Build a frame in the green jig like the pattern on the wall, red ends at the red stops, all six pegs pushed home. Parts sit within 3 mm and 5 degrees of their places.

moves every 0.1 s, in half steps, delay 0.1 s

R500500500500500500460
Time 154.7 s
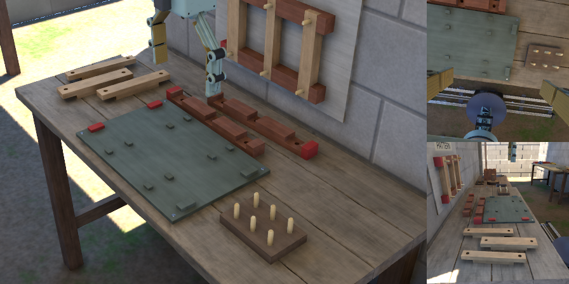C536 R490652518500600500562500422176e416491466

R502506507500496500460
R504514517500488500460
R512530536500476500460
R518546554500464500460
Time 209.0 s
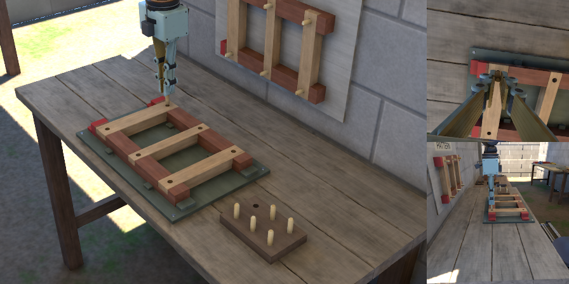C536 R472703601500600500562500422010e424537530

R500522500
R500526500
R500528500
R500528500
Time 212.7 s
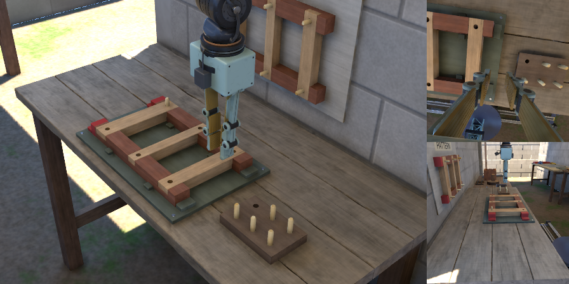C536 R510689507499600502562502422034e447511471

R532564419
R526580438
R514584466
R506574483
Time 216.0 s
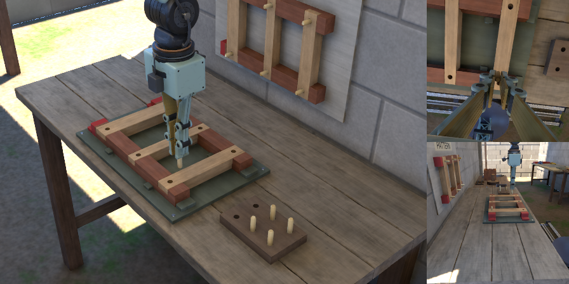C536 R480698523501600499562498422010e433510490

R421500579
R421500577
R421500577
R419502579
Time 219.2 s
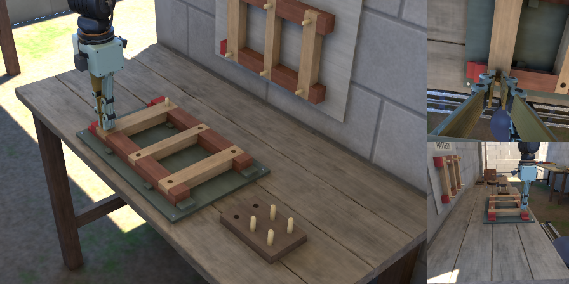C536 R433711570500600500562500422010e408521524

R500502500
R500496500
R500492500
R500486500
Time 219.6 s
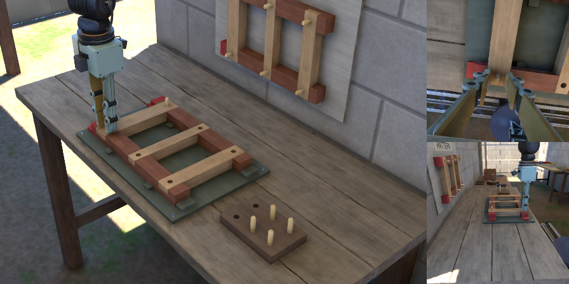C536 R433711570500600500562500422034e408521524

R500474498
R503458497
R508444494
R525428482
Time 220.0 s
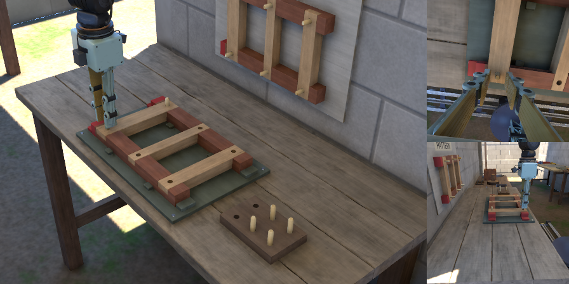C536 R433706570500600500562500422034e406517521

R544424465
R564438448
R579460437
R590484429498500500500
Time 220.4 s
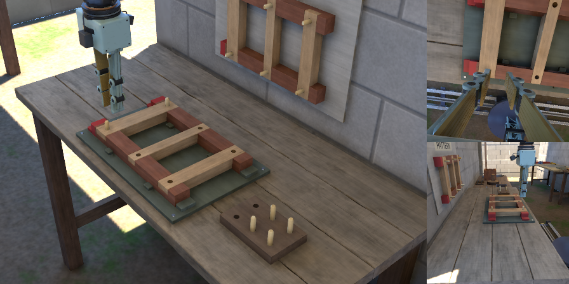C536 R444691561500600501562501422034e409507505

R590494428
R590500428
R592502428
R592504428
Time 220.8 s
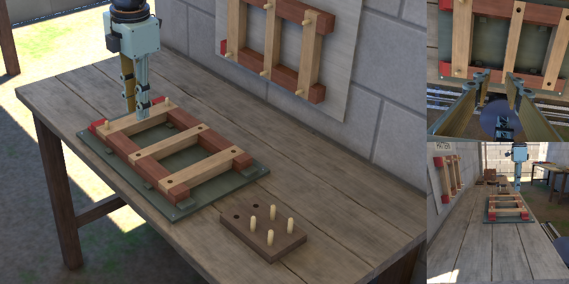C536 R460689548499600501562501422034e418506498

R590504428
R591502426
R591500426
R590502428
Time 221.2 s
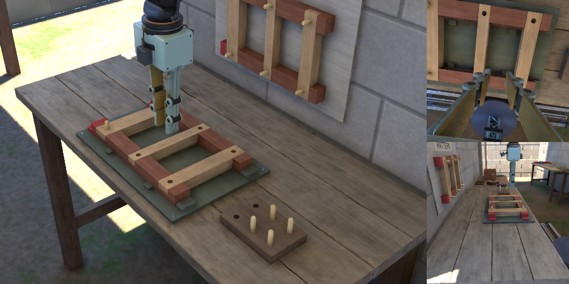C536 R481689531499600501562502422034e432508486

R592502428
R592502426
R590502428
R590502428
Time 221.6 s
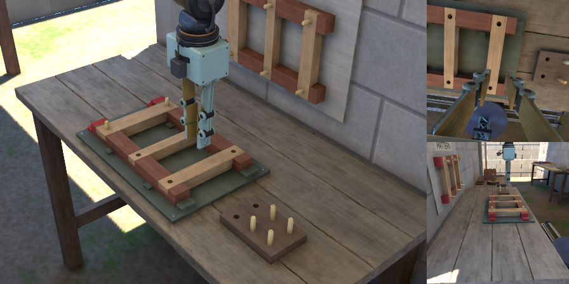C536 R498689518499600501562502422034e440510479

R592502428
R592502426
R590506428
R588520429
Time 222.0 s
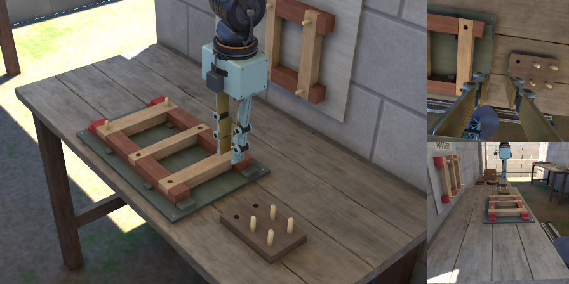C536 R517689503499600501562502422034e450513469

R582538434
R569564445
R553584460
R531586477
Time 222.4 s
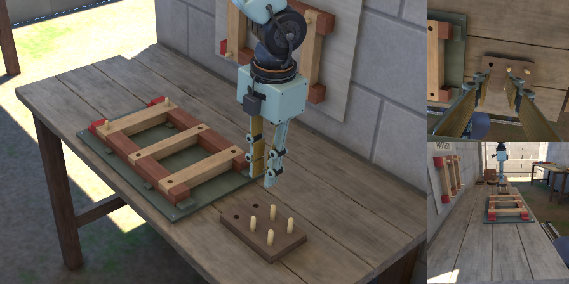C536 R534696489498600501562502422034e463522462

R513576489
R505554497
R502538500
R500518500
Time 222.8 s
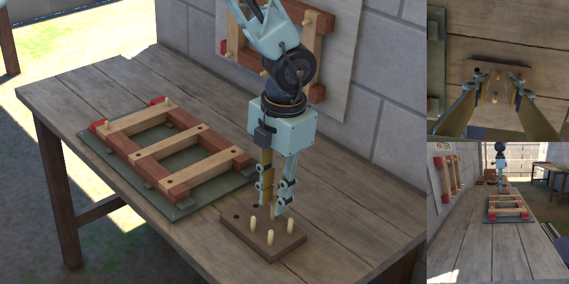C536 R538712486499600500562501422034e472533463

hold
hold
hold
R498502500500500500466
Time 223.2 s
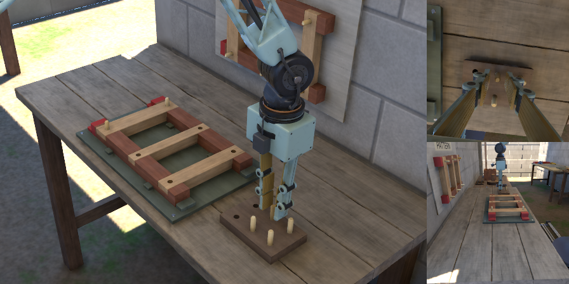C536 R538714486500600500562500422034e472534463

hold
R500500500
hold
hold
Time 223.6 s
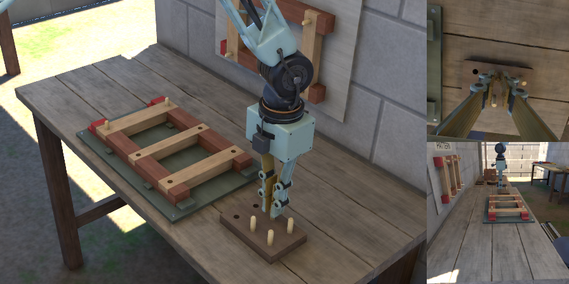C536 R538714486500600500562500422011e472534463

hold
hold
R500490500
R500480500
R500466500
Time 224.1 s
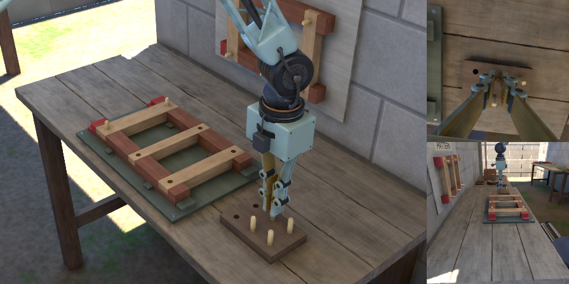C536 R538712486500600500562500422010e471532463

R499458504
R491448518
R481446536
R468458564
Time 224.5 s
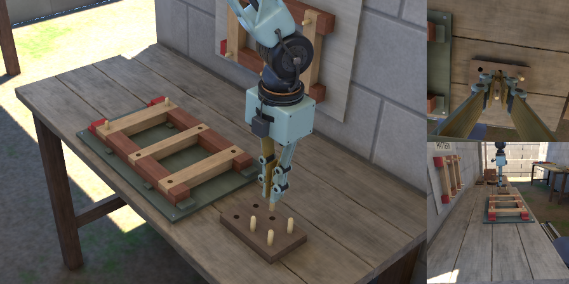C536 R536701489501600500562500422010e466526463

R458474586
R453488600
R451496599
R451500599
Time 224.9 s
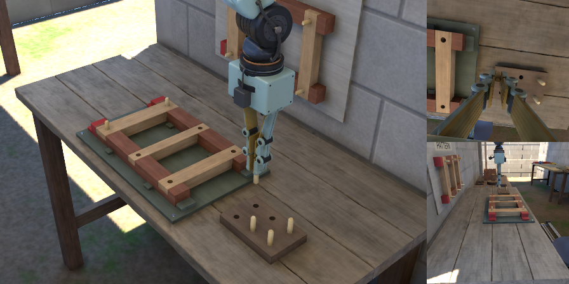C536 R528698506501600499562499422010e460523472

R451500599
R452500601
R453502600
R451502599
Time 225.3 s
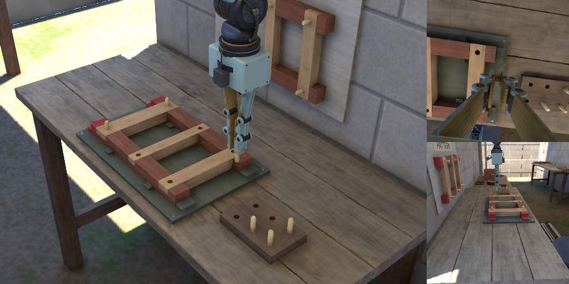C536 R517698530501600499562499422010e452524488

R451500599
R451500599
R451500599
R453502600
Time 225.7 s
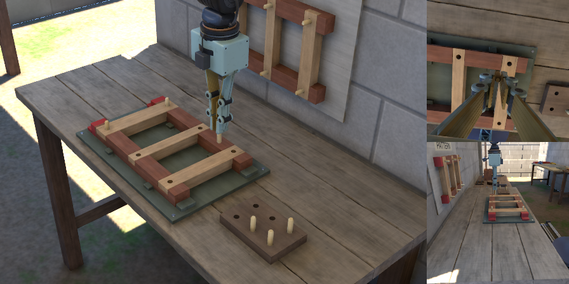C536 R507698548500600499562499422010e446526497

R455504592
R462510579
R470512563
R482514541
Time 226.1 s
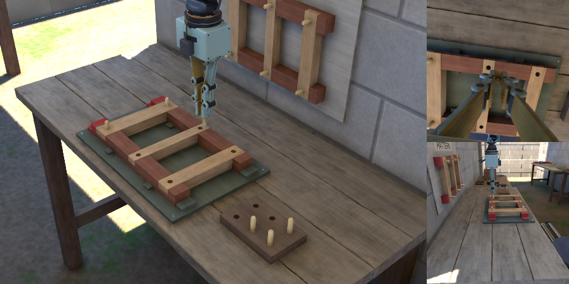C536 R498700568500600499562499422010e440530510

R490514522
R496510507
hold
hold
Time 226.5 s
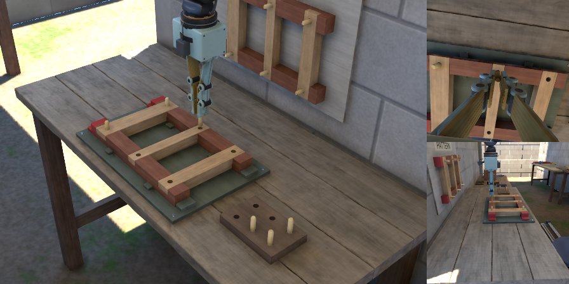C536 R496701571500600500562500422010e439532512

R500500500
hold
R500504500
R500510500
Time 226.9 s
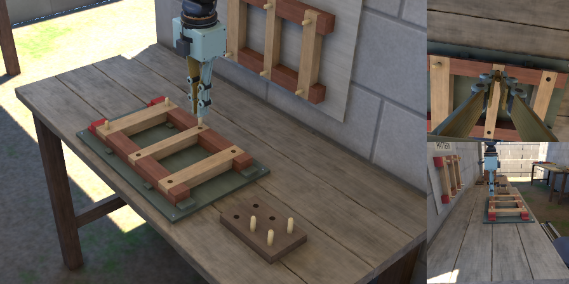C536 R496701571500600500562500422010e439531512

R500516500
R500518500
R500522500
R500526500
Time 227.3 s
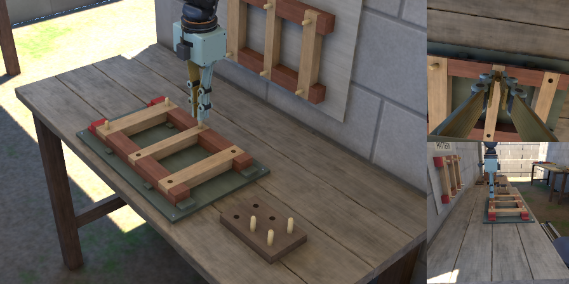C536 R497705571500600500562500422010e440533513

R500528500
R500526500
R500520500
R500514500
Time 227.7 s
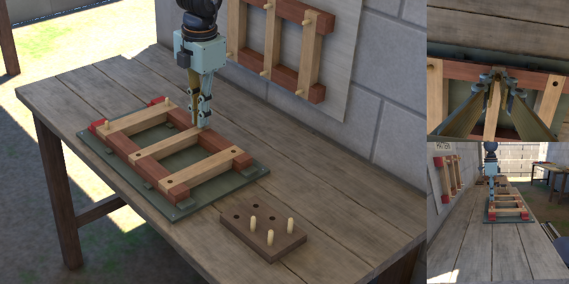C536 R497710571500600500562500422010e442537515

R500506500
hold
hold
R500502500500500500523
R500500500
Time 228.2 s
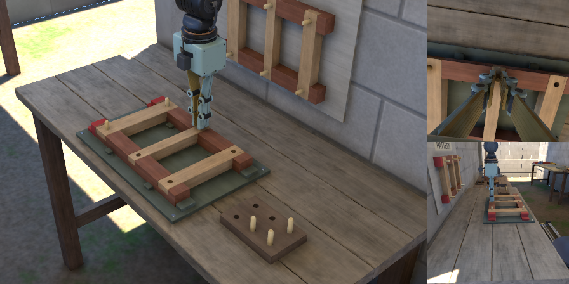C536 R497711571500600500562500422010e443537515

hold
R500496500
R500486500
R500474500
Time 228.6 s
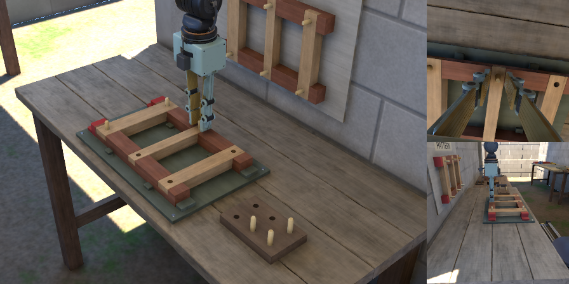C536 R496710571500600500562500422034e442537515

R501460494
R505450487
R513444462
R520444435
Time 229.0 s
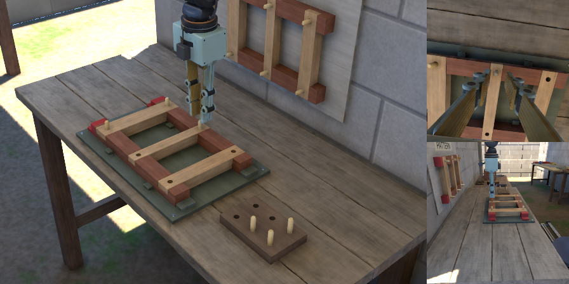C536 R498700567501600500562500422034e440530510

R528460412
R531476400
R534492397
R534498395
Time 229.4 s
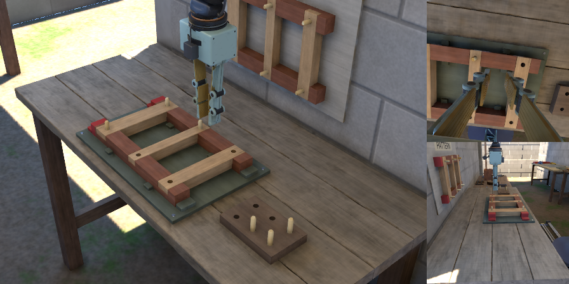C536 R503694550500600501562501422034e441523499

R534500395
R532500395
R532500397
R534502395
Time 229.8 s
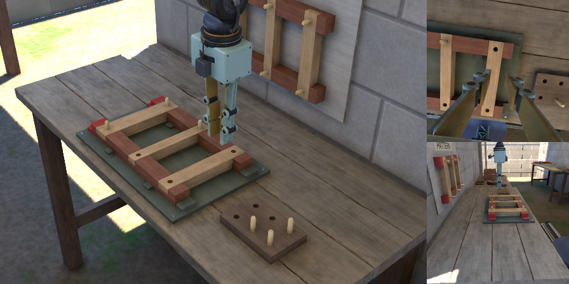C536 R511694525500600502562501422034e448518483

R534500395
R534500397
R534500397
R532504395
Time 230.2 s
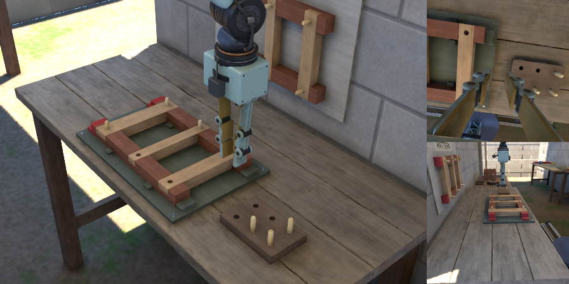C536 R517694506500600502562501422034e452517474

R532510397
R532524403
R529546415
R521564431
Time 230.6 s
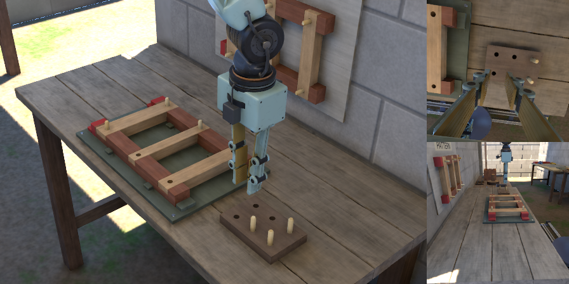C536 R524699483500600501562501422034e460519459

R513568456
R508564477
R504546493
R500530498
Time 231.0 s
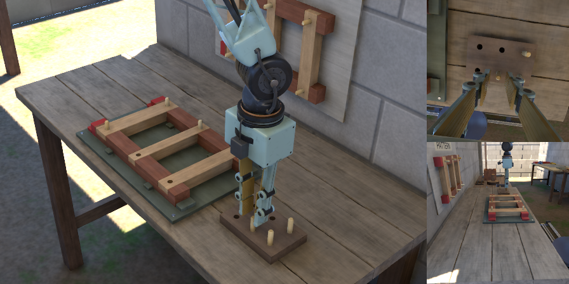C536 R526711476499600501562501422034e467525457

R498514500
R500506500
hold
hold
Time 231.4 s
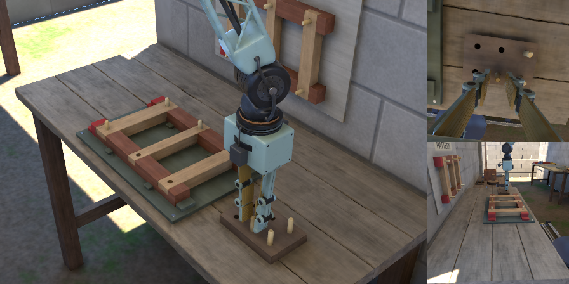C536 R526714476500600500562500422034e469528458

R500500500500500500466
hold
hold
hold
hold
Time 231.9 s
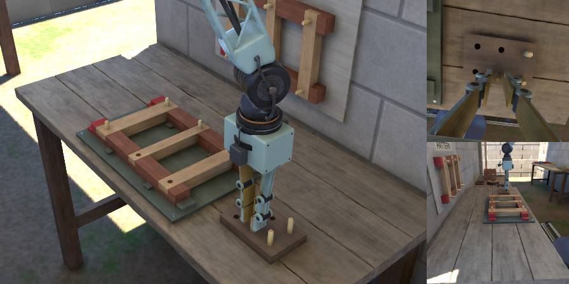C536 R526714476500600500562500422011e469527458

hold
hold
R500490500
R500480500
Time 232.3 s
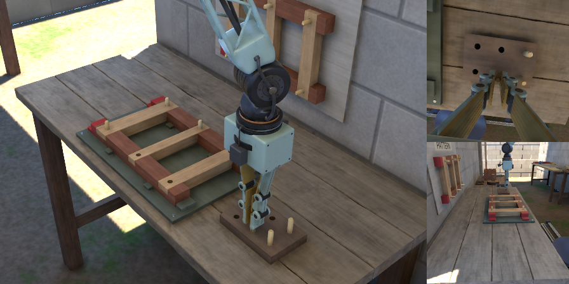C536 R526713476500600500562500422010e469527458

R500466500
R498456501
R486448513
R468448529
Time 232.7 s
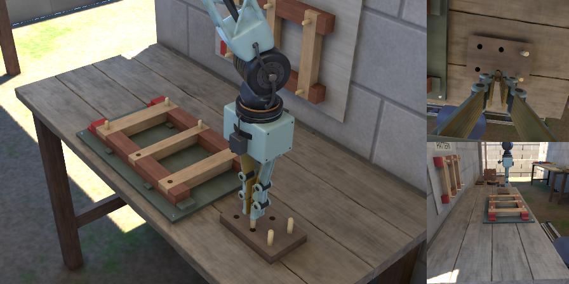C536 R525704477500600500562500422010e463521457

R446460551
R428474565
R422488573
R418496574
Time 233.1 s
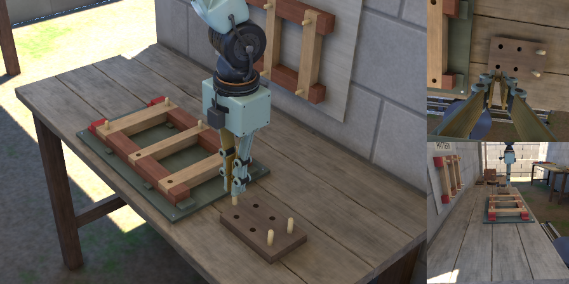C536 R514698488501600500562499422010e455515462

R418498574
R420500573
R418502572
R418502574
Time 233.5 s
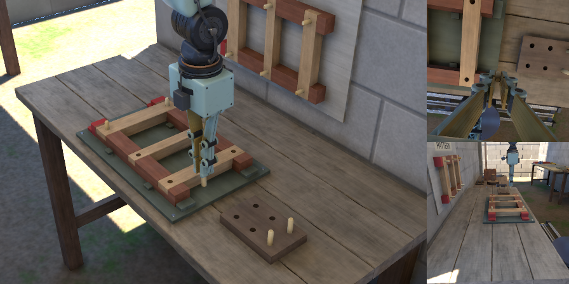C536 R495698505501600499562498422010e443511476

R420500575
R420500575
R418500574
R418502572
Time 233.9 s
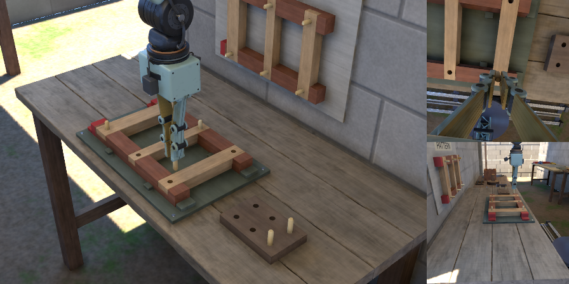C536 R478698521502600499562498422010e433509487

R421504571
R425506570
R436508560
R449512547
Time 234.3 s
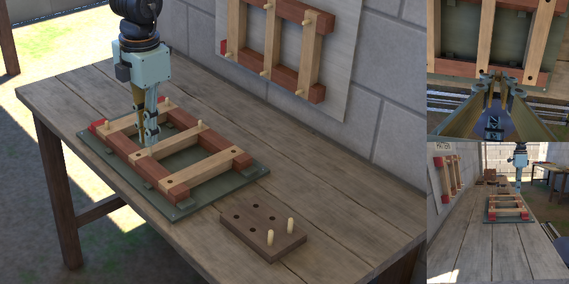C536 R464699534501600499562498422010e426509495

R468516531
R482516516
R494510507
hold
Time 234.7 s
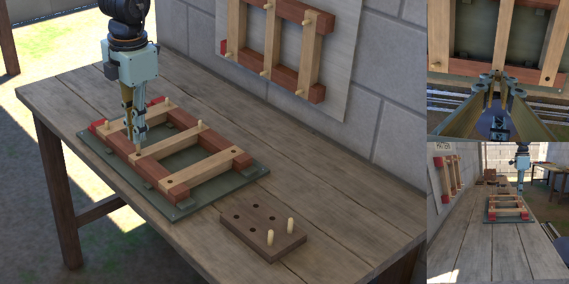C536 R457702539500600500562500422010e423511501

hold
R500500500
hold
R500504500
R500510500
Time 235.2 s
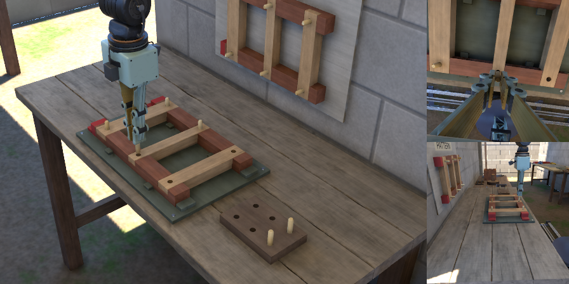C536 R457702539500600500562500422010e423511501

R500516500
R500518500
R500522500
R500526500
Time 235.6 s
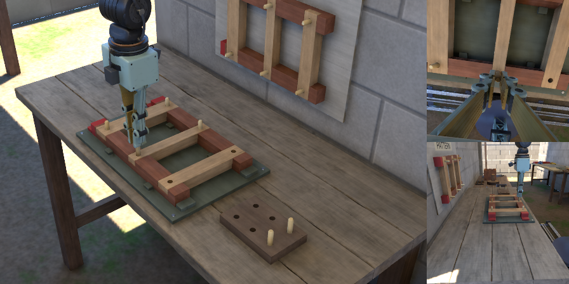C536 R457704540500600500562500422010e424513503

R500528500
R500526500
R500520500
R500514500
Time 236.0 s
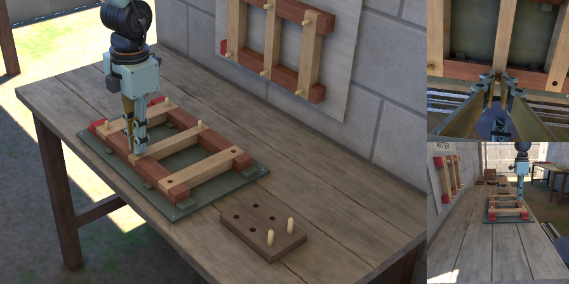C536 R457710540500600500562500422010e427516506

R500506500
hold
hold
R500504500500500500523
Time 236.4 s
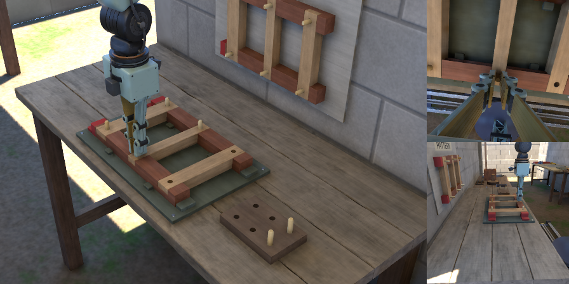C536 R457711540500600500562500422010e427517506

hold
R500502500
R500498500
R500486500
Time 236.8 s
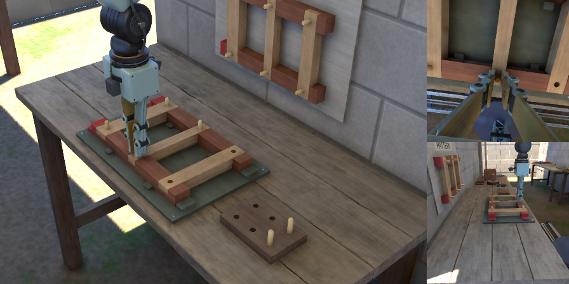C536 R457711540500600500562500422021e427517506

R500472500
R502458499
R508444494
R527428482
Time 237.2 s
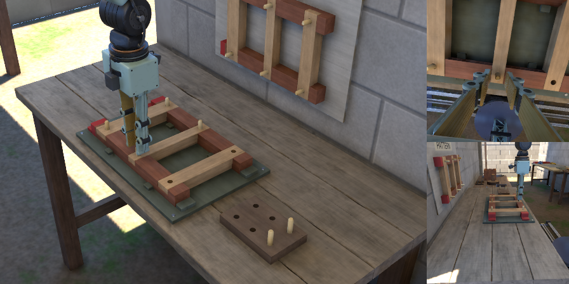C536 R458705539500600500562500422034e424512501

R546424466
R567438453
R582460442
R592484434
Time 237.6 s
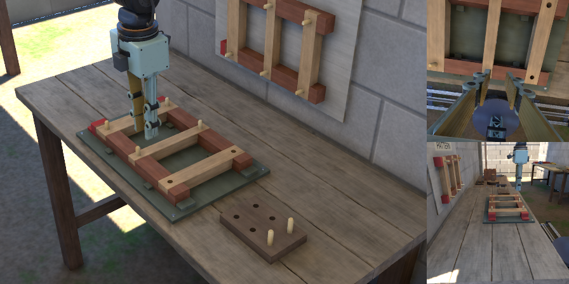C536 R466691533500600501562501422034e423505491

R595496431
R593500430
R595502433
R593502432
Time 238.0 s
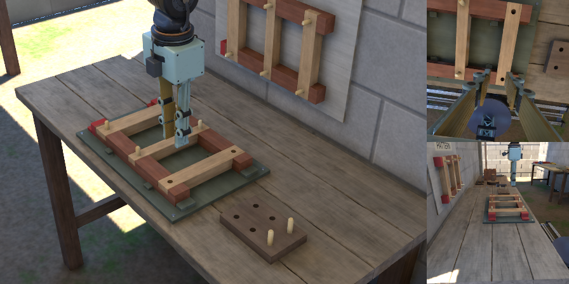C536 R488689517499600501562502422034e436507478

R595502433
R595502431
R593502430
R595502431
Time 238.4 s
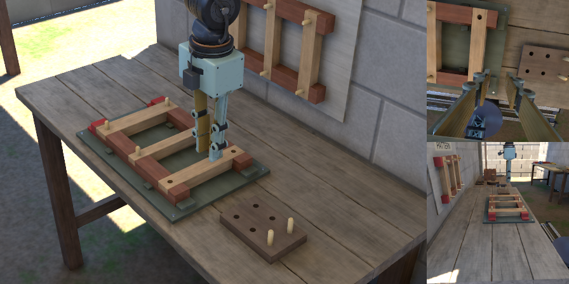C536 R507689503499600501562502422034e447511469

R595502433
R595502433
R593508432
R591520434
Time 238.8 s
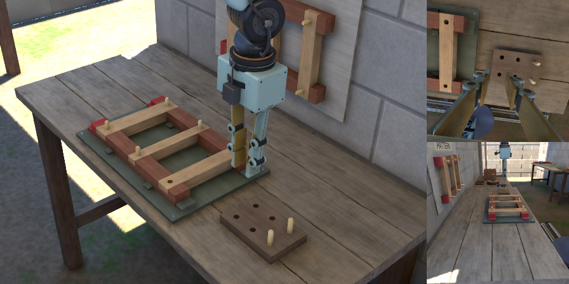C536 R525689491498600501562502422034e455515462

R587538439
R572564450
R553584462
R531586477
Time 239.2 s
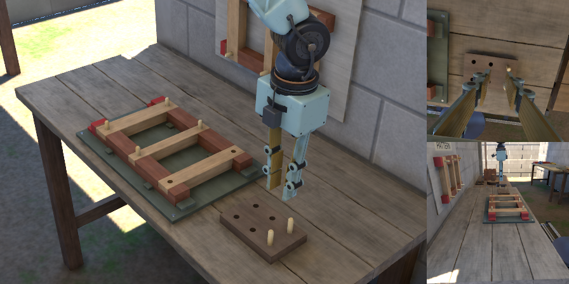C536 R543698477498600501562502422034e471528454

R515576489
R505556497
R500538500
R498518500
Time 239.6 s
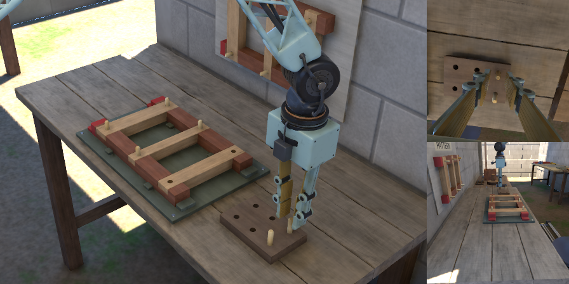C536 R547712475499600500562501422034e476535455

hold
hold
hold
R500500500500500500466
